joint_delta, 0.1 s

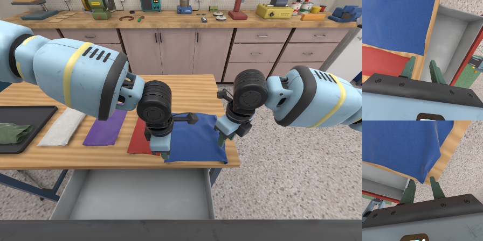R joints 107 40 -87 115 86 -90 40, 436 -153 954, 0 2 -100, 57 -82 -1, 38. L joints 136 17 -120 114 102 -60 -2, 400 48 950, 2 -3 -100, -100 1 -2, 38. Torso joints 445. Base. Head 0 49. Camera 170 0 1355, 66 0 -75, 0 -100 0

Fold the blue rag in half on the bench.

R504501505482509503416500 L501504501467530497455500 B500500500
